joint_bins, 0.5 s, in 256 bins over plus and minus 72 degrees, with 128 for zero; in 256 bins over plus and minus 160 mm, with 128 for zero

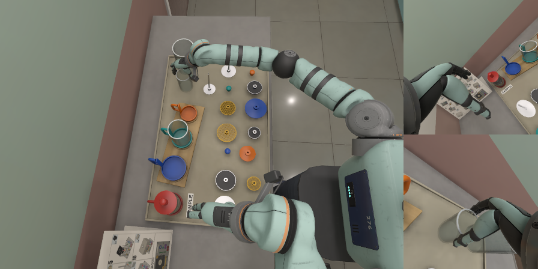R joints 57 61 -37 53 77 -69 41, 636 -514 985, 0 0 -100, 94 -35 0, 70, tips 13 -1 105, 18 80 106, 4 81 105. L joints 136 51 -88 94 129 -99 102, 467 33 1310, 0 0 -100, -100 0 0, 81, tips 13 10 103, 18 -89 104, 3 -90 105. Torso joints 289. Base. Camera 462 37 1854, 8 -31 -95, -100 -7 -7

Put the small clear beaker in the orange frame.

126 126 128 126 125 133 126 198 128 131 128 128 124 128 128 125 128 128 128 128 128 128 128 128 255 128 128 128 128 128 128 128 128 128 128 128 128 128
